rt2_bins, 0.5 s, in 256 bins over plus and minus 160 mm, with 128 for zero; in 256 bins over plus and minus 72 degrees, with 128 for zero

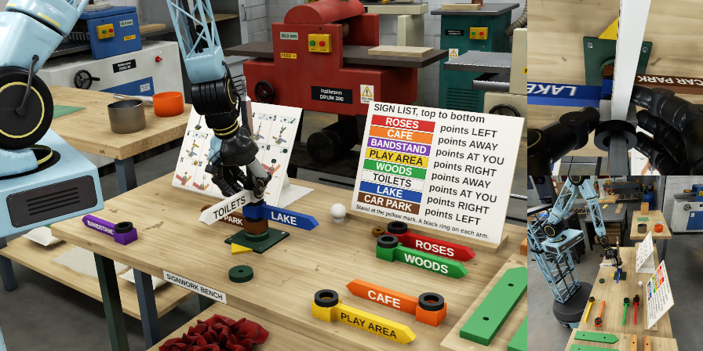R 590 127 149, 32 16 -94, -37 93 3, 38, tips 0 -28 175, 30 21 175, 0 33 178, -30 31 177. Base. Camera -79 -1100 711, 47 81 -36, 85 -53 -7

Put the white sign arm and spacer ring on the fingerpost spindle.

0 127 128 130 129 127 128 183 128 118 131 128 132 128 128 137 130 128 135 130 128 128 128
